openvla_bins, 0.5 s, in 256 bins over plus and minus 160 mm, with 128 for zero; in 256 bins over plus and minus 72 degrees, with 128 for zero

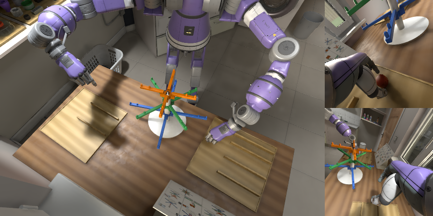R -296 -117 774, 26 43 86, 63 60 -49, 29, tips 15 16 125, 15 77 125, 6 43 74, -10 40 66. L 260 151 940, 1 52 86, 93 -32 19, 32, tips 15 -14 124, 15 -79 126, 6 -43 75, -10 -40 66. Base. Camera 918, -1 -51 -86

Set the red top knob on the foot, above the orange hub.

128 128 128 128 128 128 76 128 128 128 128 128 128 128 128 128 128 128 128 128 128 128 128 128 128 51 128 122 128 128 135 128 128 128 128 128 128 128 128 128 128
